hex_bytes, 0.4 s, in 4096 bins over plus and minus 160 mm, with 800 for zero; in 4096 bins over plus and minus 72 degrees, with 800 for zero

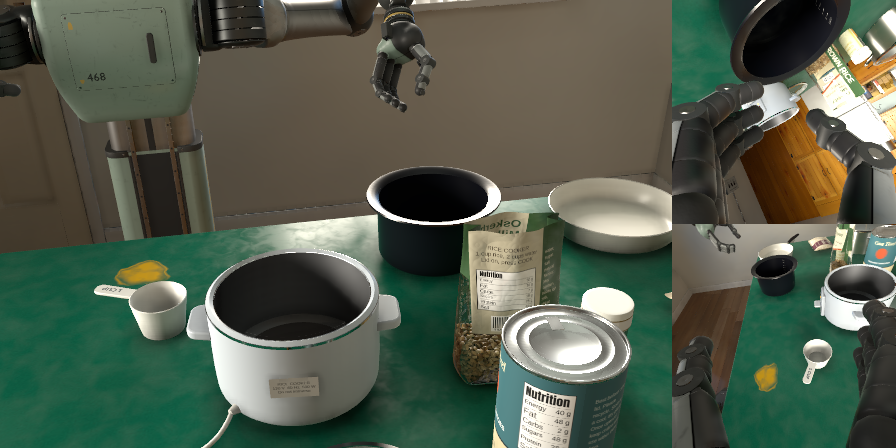R -490 318 960, 93 33 17, 16 8 -98, 126, tips 0 -75 145, 23 74 147, 0 74 147, -23 74 147. L 113 425 1275, 3 64 -77, 77 -51 -39, 37, tips 0 29 145, 23 -26 146, 0 -26 146, -23 -26 146. Camera 679, -2 48 88, 100 4 0

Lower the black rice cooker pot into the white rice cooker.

8018038048008008000008008008008008008008008008008008008009147E386A8258413B2ADF80088983480079981A80079A81A80079981A
